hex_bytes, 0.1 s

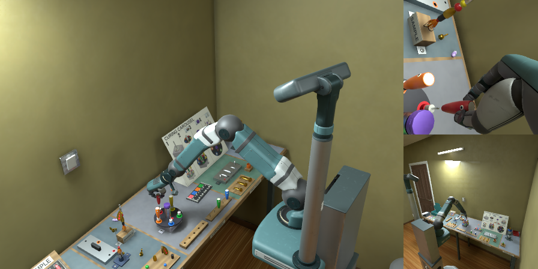R -254 1165 1424, 3 94 34, -100 0 8, 6, tips 15 32 124, 15 60 126, 7 45 63. Base. Camera 1317, -2 51 86, 100 4 0

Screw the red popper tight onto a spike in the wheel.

800800800800800800FFF800800800800800800800800800800800800
